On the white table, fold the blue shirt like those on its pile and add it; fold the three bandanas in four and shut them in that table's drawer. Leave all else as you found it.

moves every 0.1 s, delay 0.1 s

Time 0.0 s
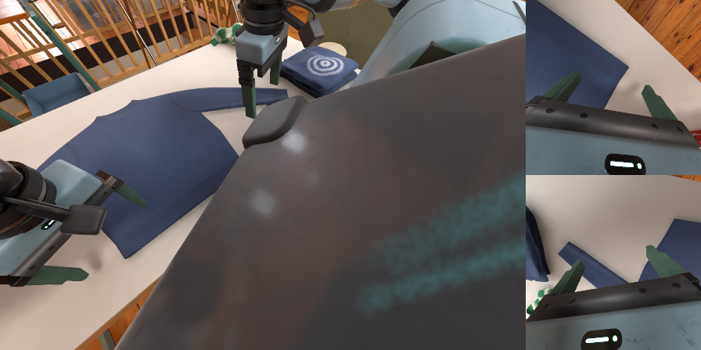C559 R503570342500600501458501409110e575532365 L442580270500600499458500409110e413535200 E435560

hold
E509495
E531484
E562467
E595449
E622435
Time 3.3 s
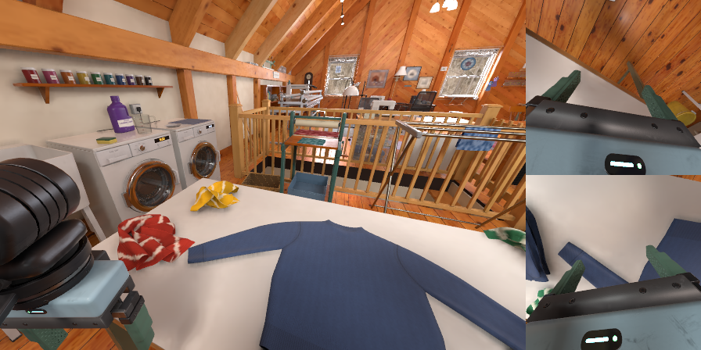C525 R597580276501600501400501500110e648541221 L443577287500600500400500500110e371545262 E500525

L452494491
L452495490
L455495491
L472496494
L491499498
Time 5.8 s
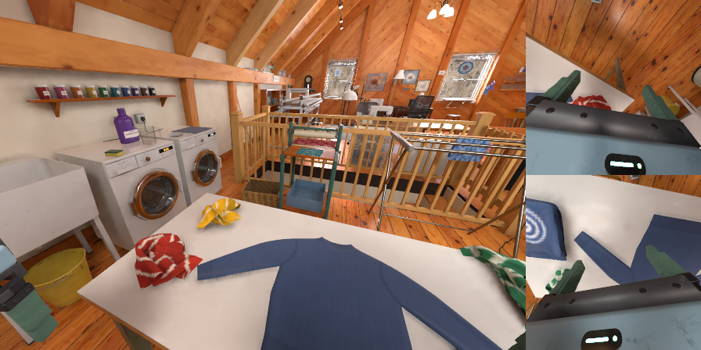C525 R597578283501600501400501499110e645526222 L417572289500600500400500500110e362553249 E500525

R500479500e498473497 L500479500501500500500e501480499
R500480500e498473497 L501480500e501480498
R500479500e498472497 L500479500e501479499
R500480500e498473497 L500480500e501479498
R500480500501500500500e498473497 L500480500e501480498
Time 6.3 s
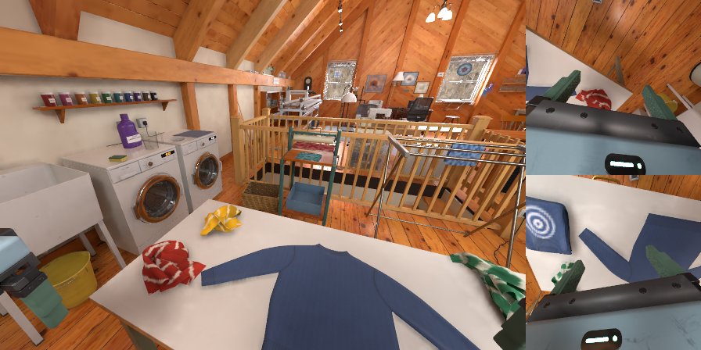C525 R597578287501600502400501499110e644523225 L417572293500600501400500500110e362554252 E500525

R500478500e497470497 L500478500e502478498
R500478500e497468497 L500478499e501477496
R499478500e496467497 L500478499e502477496
R500479500e496468497 L500479500e502478497
R500480500e496468497 L500480500e502479497
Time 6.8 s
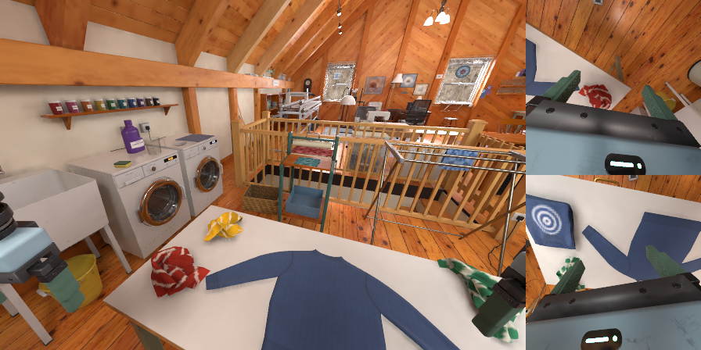C525 R597580294501600502400501499110e642520230 L417574299500600501400500500110e363556257 E500525

R500481500e495468498 L500481500e503480496
R500483500e495468499 L500484500e503480494
R500488501499501500500e494468500 L500488501e502480492
R500494501e495477502 L500494501499500500500e502486495
R500499500499500500500e497490502 L500500501
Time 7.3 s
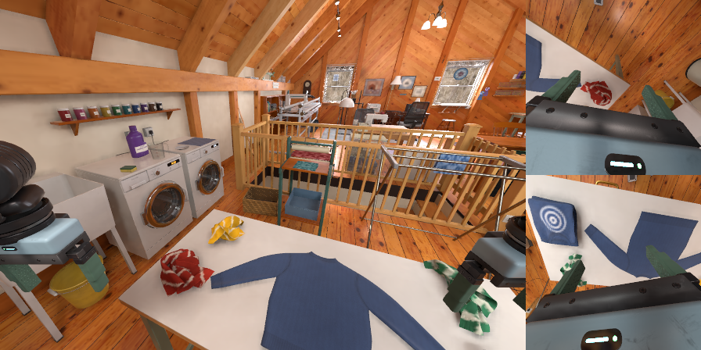C525 R597585304501600501400501500110e639516240 L417580309500600500400500500110e365558264 E500525

R500501500
L500499500500500500500
hold
hold
hold
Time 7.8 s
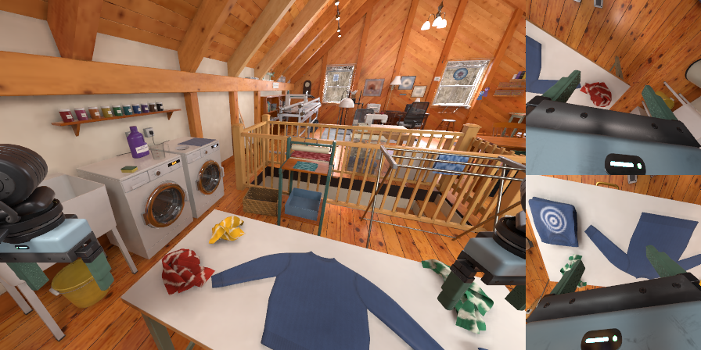C525 R597586304501600501400501500110e639516241 L417580310500600500400500500110e365559264 E500525

E493512
E477538
E459568
E448586
E450583
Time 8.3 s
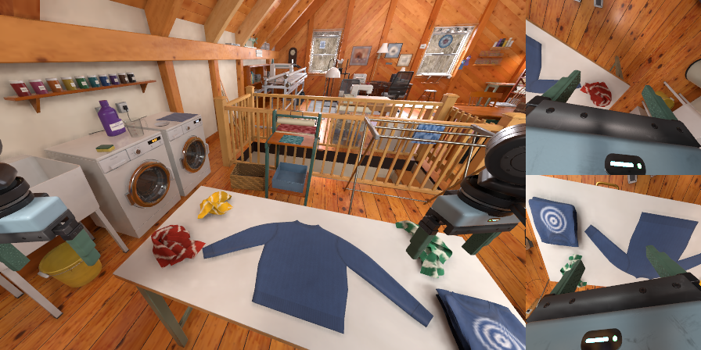C538 R587582318501600501401501486110e636512260 L407576298500600500401500486110e362555246 E492538

E465559
hold
hold
hold
hold
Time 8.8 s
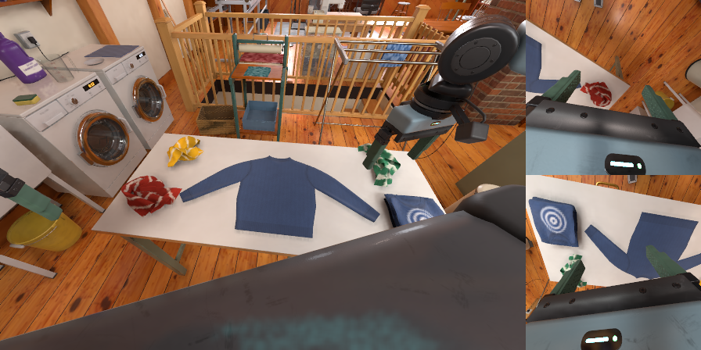C550 R576579329501600501403501474110e632509278 L400573288500600500403500474110e361551230 E485550

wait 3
B501500493
B505500479
B509500463
B511499449
B513499439
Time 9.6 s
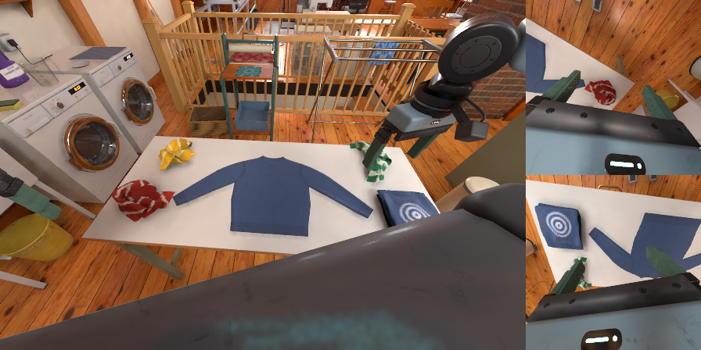C550 R576579329501600501403501474110e633509276 L400573288500600500403500474110e361551235 E485550

B515499434
B514499435
B513499440
B511500450
B508500464
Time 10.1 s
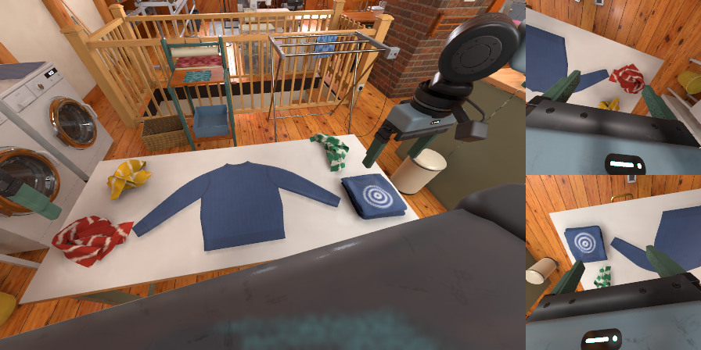C550 R576579329501600501403501474110e633509276 L400573288500600499403500474110e361551233 E485550

B504500481
hold
hold
hold
hold
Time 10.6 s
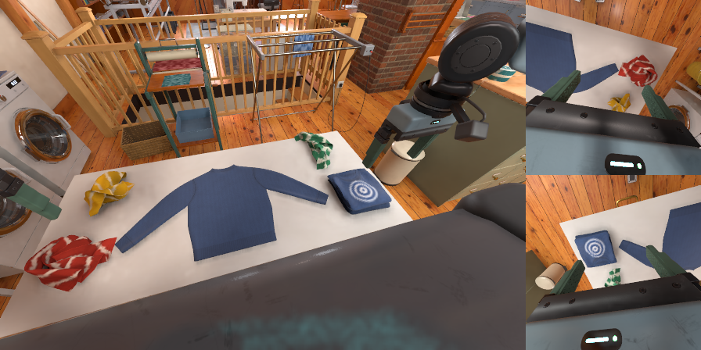C550 R576579329501600501403501474110e632509278 L400573288500600500403500474110e361551231 E485550

hold
hold
hold
R500501500 L500501500
R500507501499500500500e500507503 L500508501499500500500e499507502
R500517501498500500500e501518506 L500517501498500500500e497516505
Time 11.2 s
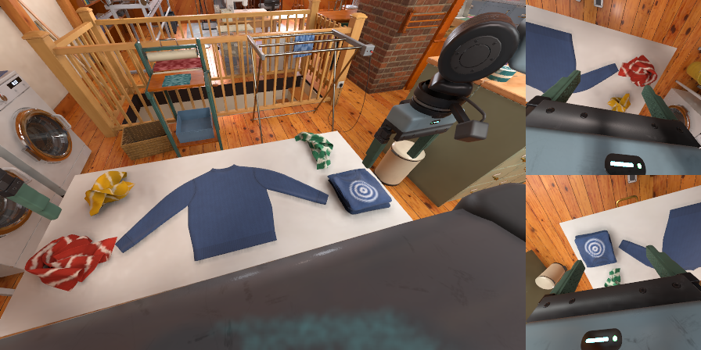C550 R576579329501600501403501474110e632510279 L400573288500600500403500474110e361552231 E485550

R500525500e503529507 L500524501e496523505
R500526500500500500500e505531505 L500525500e495522501
R500520500e504528503 L500520499e496519500
R500516499e503526501 L500517499e497518502
R500515499e503526500 L500515500e497517502
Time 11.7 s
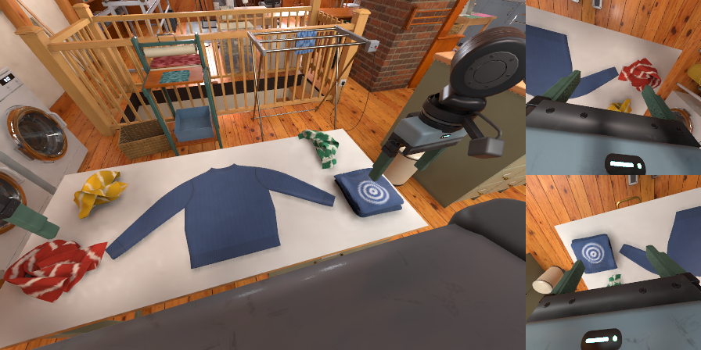C550 R578580320501600499403501474110e636514272 L402575279500600498403499474110e361552223 E485550

R500516500e503527500 L500516500e497518502
R500515500501500500500e503527499 L500514499501500500500e497519502
R500510499e503525497 L500510499e498518503
R500502499501500500500e502513497 L500502499501500500500e499509502
R500499500501500500500e501502498
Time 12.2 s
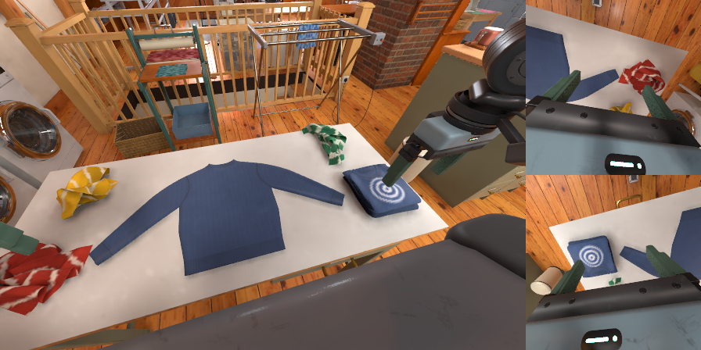C550 R580574314501600500403501474110e639513265 L404569272500600499403499474110e362548218 E485550

hold
hold
hold
R497509504500503500460 L499510504500497500460
R494519509500507500460 L497521508500493500460e499500494
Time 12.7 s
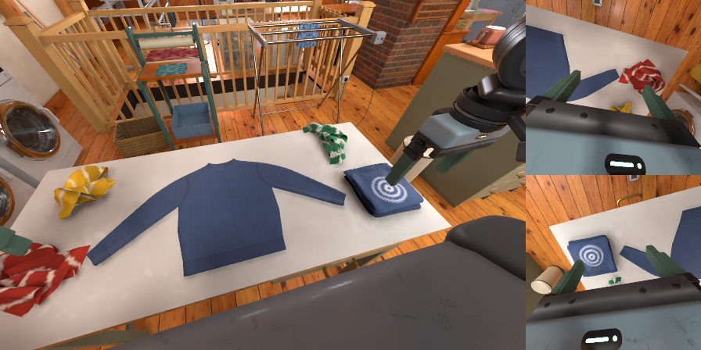C550 R580575314501600501403501475110e639513266 L404569273500600500404500474110e362548218 E485550

R491529515500511500460 L495532513500489500460
R488535518500514500460 L493539516501487500460
R487539519500516500461 L493544517500486499464
R486540520500516501500 L493544517500485500500
R486540520500516501500 L493543517501485500500
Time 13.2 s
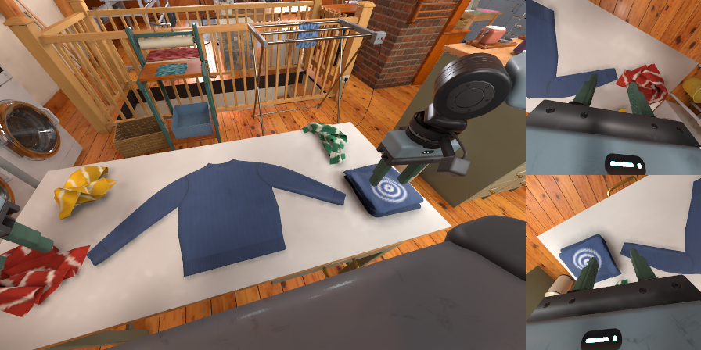C550 R574592322501600500400501498043e629508281 L401589281500600499412500452041e362553217 E485550

R487539520500516501500 L494543517501486500500
R487539519500515501500 L494544517500486500500
R487539520500516500500 L493544517500485500500
R487539520500516500500 L493543517501485500500
R487538519501515501500 L494541517501486500500
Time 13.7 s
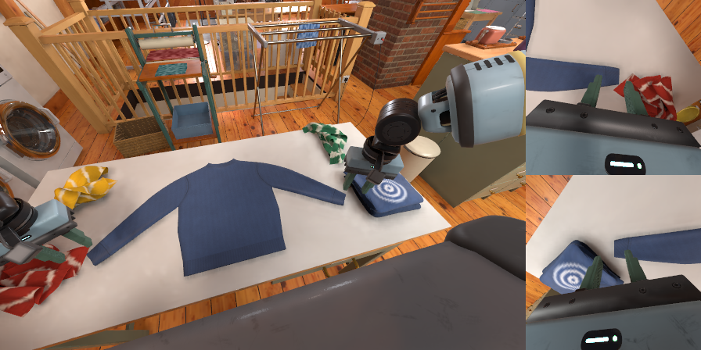C550 R566614333501600499404501528040e614512300 L397613290500600499429499429040e364562221 E485550

R490531515501512501500 L495534514501489500500
R492522511500509500500e488515515 L496524509501492500500
R496511506e496510507 L498512504
L500503501500499500500
R500500500 L501500500
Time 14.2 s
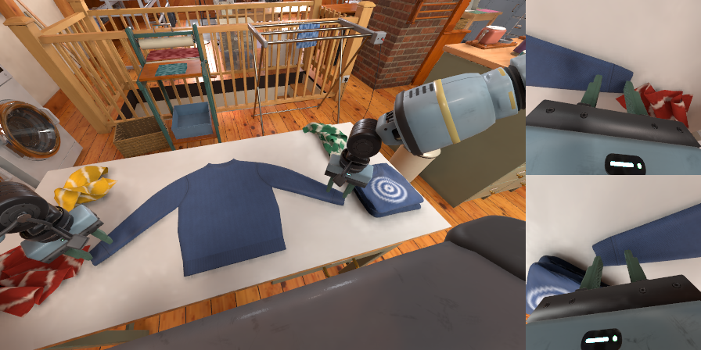C550 R562626339500600499410501543040e608518307 L395626295500600500441500419040e366567224 E485550

hold
R500501500 L500501500
R500506500 L500506500
R500511500 L500511500
R500512500 L500512500
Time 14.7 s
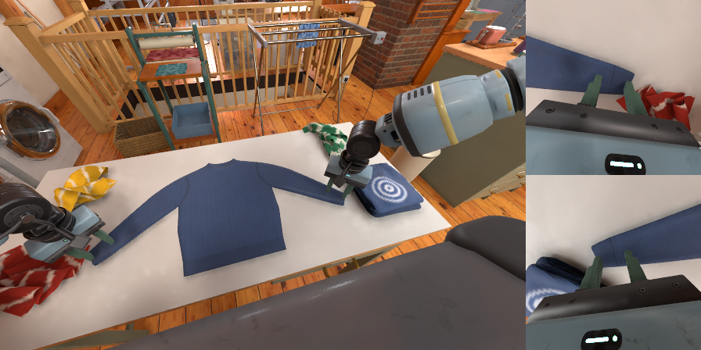C550 R562629339500600499410500543040e607519308 L395629295500600500441500419040e366568224 E485550

R500510500 L499511500
R500507500 L500508500
R500504500
L500505500
hold
